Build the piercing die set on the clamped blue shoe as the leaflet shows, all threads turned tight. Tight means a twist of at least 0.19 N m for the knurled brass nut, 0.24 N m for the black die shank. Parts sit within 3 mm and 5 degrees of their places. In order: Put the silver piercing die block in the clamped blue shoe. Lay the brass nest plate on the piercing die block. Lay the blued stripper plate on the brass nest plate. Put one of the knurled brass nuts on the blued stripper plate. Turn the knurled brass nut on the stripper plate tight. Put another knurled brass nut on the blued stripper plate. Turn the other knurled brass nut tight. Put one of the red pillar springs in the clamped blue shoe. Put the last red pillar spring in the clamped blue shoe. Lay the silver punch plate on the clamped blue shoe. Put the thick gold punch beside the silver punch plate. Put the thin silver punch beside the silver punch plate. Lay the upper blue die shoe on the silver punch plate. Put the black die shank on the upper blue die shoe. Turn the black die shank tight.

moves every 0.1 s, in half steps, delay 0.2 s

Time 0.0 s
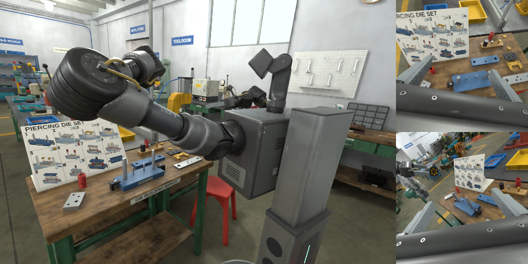C517 R516543505403521485489521597110e620557556 L429542443455560566588515546110e450510338

hold
B501500503
B502500511
B504500523
L498500498 B507500536
R496500498 B509500547
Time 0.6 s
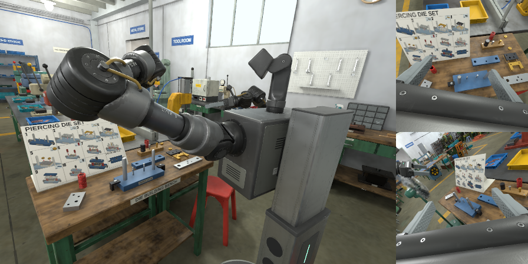C517 R514543504404520483487521597110e618557556 L428541441454560565587515547110e451510337

B511501556
L500500498 B512501564
L500500496 B514501571
R500500498 B515501577
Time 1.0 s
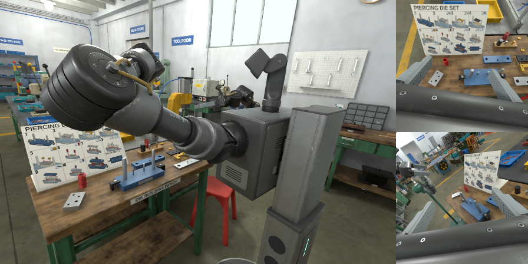C517 R499543497407521470474521594110e598557563 L423542422445560558579515559110e459510324

B516501582
B516501584
B516501583
B516501582
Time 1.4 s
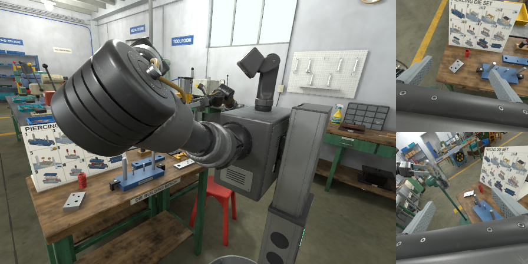C517 R479543482416521450454521586110e561557568 L421542392434560545564515575110e477511305

B516501579
B515501572
B513501567
B511501558
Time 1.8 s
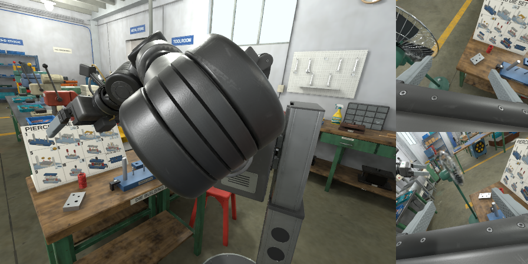C517 R460543460431521430434521572110e513557563 L427542359425560527543515589110e506511287

B509501548
L502498502 B508500537
R502500504 B505500526
L498500504 B503500515
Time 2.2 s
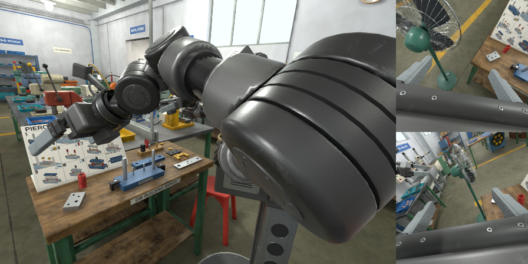C517 R452543445442521421424521561110e490557555 L434542340421560515530515594110e523511281

R502498504 L500500504
R502498502
hold
hold
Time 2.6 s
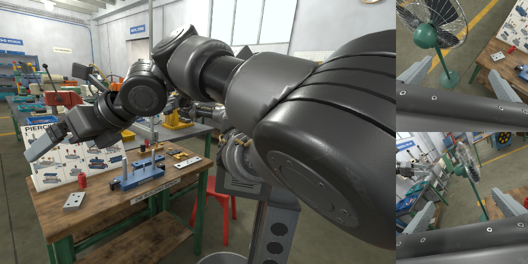C517 R451543443444521420422521559110e486557553 L435542338421560513527515595110e526510280

hold
B500500505
B500500519
B500500539
R500500496 L502500496 B500500554
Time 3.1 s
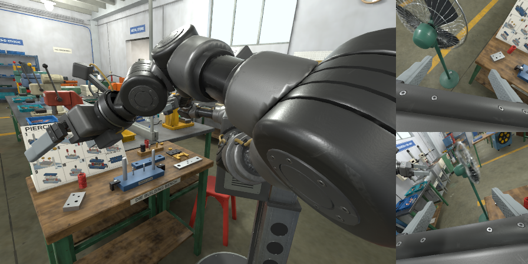C517 R450543443444521419422521559110e485557553 L435542337421560513527515595110e526510280

B500500558
L502500496 B500500551
B500500535
B500500517
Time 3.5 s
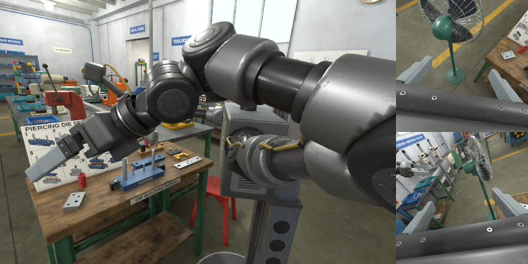C517 R449543426457521412414521547110e465557539 L450542319420560501512515598110e551510276

R500500506 L498498506
hold
hold
hold
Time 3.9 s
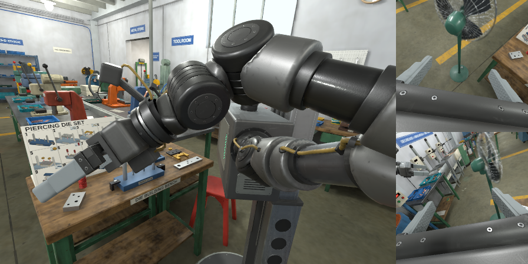C517 R449543421461521410412521543110e462557536 L455542314420560497508515599110e555510276

hold
R494506500
R488514500
R474528496502502498500
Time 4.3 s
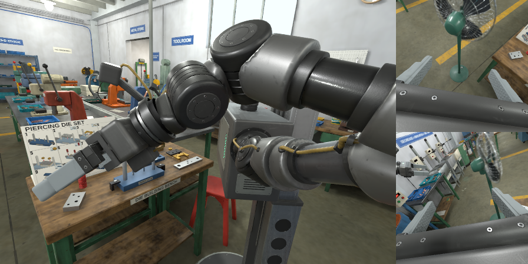C517 R449543421461521410412521543110e462557536 L455542314420560497508515599110e555510276

R462542494506504498500
R448560492512508496500
R438570492518512496500
R432578494522516494500
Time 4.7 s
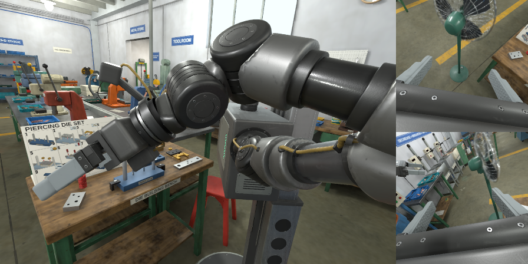C517 R444549420460523411413521545110e461563534 L455542315420560497508515599110e555510276

R430580494524518492500
R432582496526520490500
R434576496528522488500
R438574496528524488500
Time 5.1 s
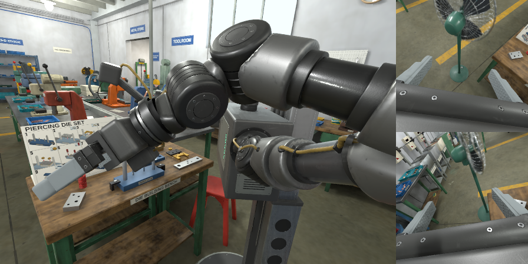C517 R432563419454536419418518555110e460565530 L455542315420560497508515599110e555510276

R440574496526524486500
R440574498526526486500e478472442
R442572498524526484500e480460444
R442570498524526484500e480460440
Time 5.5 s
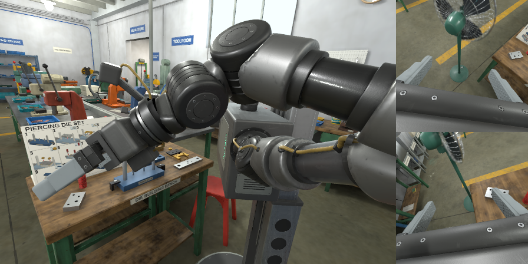C517 R418579417446555437430512570110e454561517 L455542314420560497508515599110e555510276

R444572498522526482500e482460438
R444572500522528482500e486464428
R442570500520528482500e486478424
R444572498518528482500e490494418
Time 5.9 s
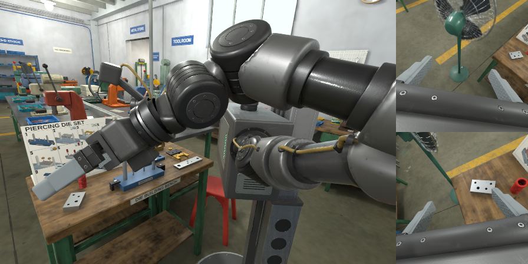C517 R408592417444568454442508581110e452556509 L455542314420560497508515599110e555510276

R444574496516528482500
R446578496514526482500
R450574494512524484500
R458564494508518488500
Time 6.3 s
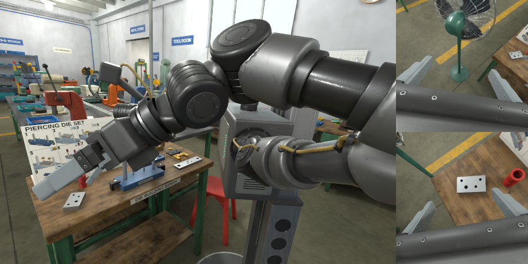C517 R397607416446580473459503591110e450553493 L455541314420560497508515599110e555510276

R464554494504514492500
R474538496502508496500
R484526498
hold
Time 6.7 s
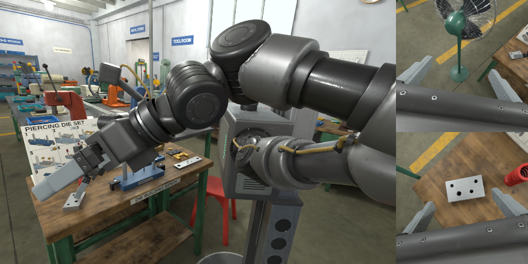C517 R388620415451586485471500596110e451557479 L455542314420560497508515599110e555510276

R498504498
hold
hold
hold
